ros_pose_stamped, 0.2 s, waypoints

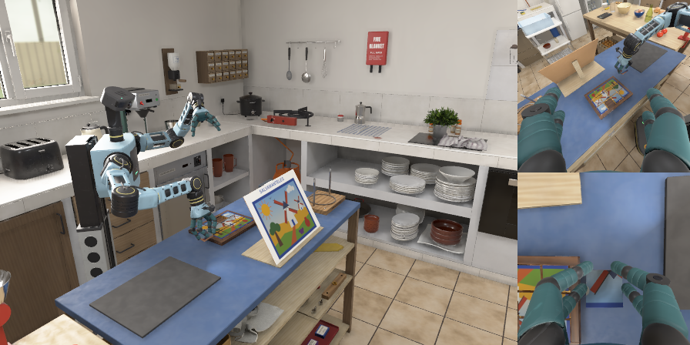R 423 -346 82, 21 -18 -96, -73 -68 -4, 22, tips 19 -21 129, 19 17 128, -19 34 131, -19 -32 131. L 465 84 436, 15 -80 -58, -99 -9 -13, 112, tips 19 66 131, 19 -66 131, -19 -66 131, -19 66 131. Base. Camera 389 -1820 848, 17 93 -32, 98 -18 -2
right_pose: {position: {x: 0.4230, y: -0.3462, z: 0.0823}, orientation: {x: 0.907, y: -0.397, z: 0.135, w: 0.038}}
right_gripper: {position: 0.0221}
right_thumb: {thumb_x: 0.0186, thumb_y: -0.0213, thumb_z: 0.1290}
right_index: {index_x: 0.0186, index_y: 0.0170, index_z: 0.1282}
right_middle: {middle_x: -0.0186, middle_y: 0.0338, middle_z: 0.1308}
right_ring: {ring_x: -0.0186, ring_y: -0.0324, ring_z: 0.1309}
left_pose: {position: {x: 0.4645, y: 0.0838, z: 0.4362}, orientation: {x: 0.635, y: -0.620, z: 0.378, w: 0.263}}
left_gripper: {position: 0.1117}
left_thumb: {thumb_x: 0.0186, thumb_y: 0.0661, thumb_z: 0.1310}
left_index: {index_x: 0.0186, index_y: -0.0662, index_z: 0.1310}
left_middle: {middle_x: -0.0186, middle_y: -0.0662, middle_z: 0.1310}
left_ring: {ring_x: -0.0186, ring_y: 0.0662, ring_z: 0.1310}
base: {forward: 0.0000, left: 0.0000, turn_left: 0.000}

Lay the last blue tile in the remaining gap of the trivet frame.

right_pose: {position: {x: 0.4576, y: -0.2820, z: 0.0814}, orientation: {x: 0.908, y: -0.399, z: 0.124, w: 0.026}}
right_gripper: {position: 0.0218}
right_thumb: {thumb_x: 0.0186, thumb_y: -0.0212, thumb_z: 0.1290}
right_index: {index_x: 0.0186, index_y: 0.0167, index_z: 0.1281}
right_middle: {middle_x: -0.0186, middle_y: 0.0201, middle_z: 0.1282}
right_ring: {ring_x: -0.0186, ring_y: -0.0192, ring_z: 0.1283}
left_pose: {position: {x: 0.4644, y: 0.0841, z: 0.4362}, orientation: {x: 0.634, y: -0.620, z: 0.379, w: 0.264}}
base: {forward: 0.0001, left: -0.0001, turn_left: 0.000}
